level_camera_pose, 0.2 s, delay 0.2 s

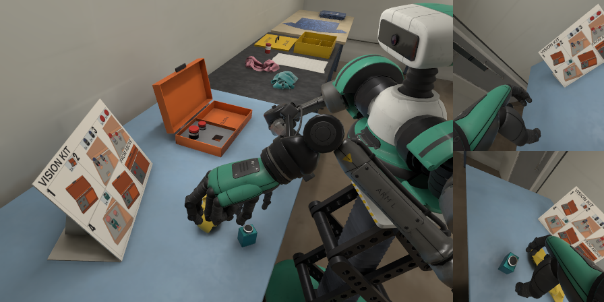R 107 599 582, 1 100 -1, -93 0 -36, 66, tips 15 6 124, 24 87 125, 7 87 125, -10 40 66, -21 39 59. L 13 378 348, -14 99 -1, 99 14 4, 56, tips 15 -11 124, 24 -82 125, 6 -83 125, -10 -40 66, -21 -39 60. Base. Camera 1555, 4 57 82, 100 -6 0
R527650396501600499407500464066t500500500i500500500m500500500r500500500l500500500 L503594337486599499599514504056t500500500i500500500m500500500r500500500l500500500 B500500500

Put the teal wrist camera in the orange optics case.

R528654390501600499408500462066i500499500m500499500 Li500499500l500500499
